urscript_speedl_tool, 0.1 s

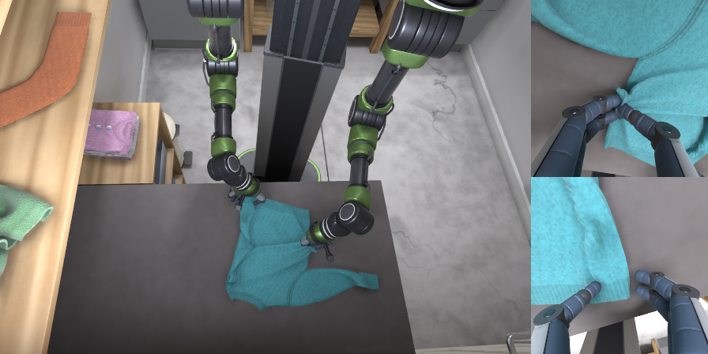R 13 1169 448, 1 100 0, -97 1 24, 46, tips 0 -34 145, 12 29 147, -12 29 146. L 232 1119 287, 0 100 0, -98 0 -18, 0, tips 0 6 144, 12 -7 146, -12 -7 146. Base. Camera 1186, 6 91 42, 100 -7 0

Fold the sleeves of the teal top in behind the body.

speedl(in_tool([-0.002, -0.013, 0.000, 0.00, 0.00, 0.00]), a=5) # right
rq_move(179) # right
set_thumb([0.000, 0.010, 0.001]) # right
set_index([0.000, -0.009, 0.000]) # right
set_middle([0.000, -0.013, 0.000]) # right
speedl(in_tool([0.000, 0.000, 0.000, 0.00, 0.00, 0.00]), a=5) # left
rq_move(254) # left
set_thumb([0.000, 0.000, 0.000]) # left
set_index([0.000, 0.000, 0.000]) # left
set_middle([0.000, 0.000, 0.000]) # left
set_base([0.000, 0.000, 0.00])
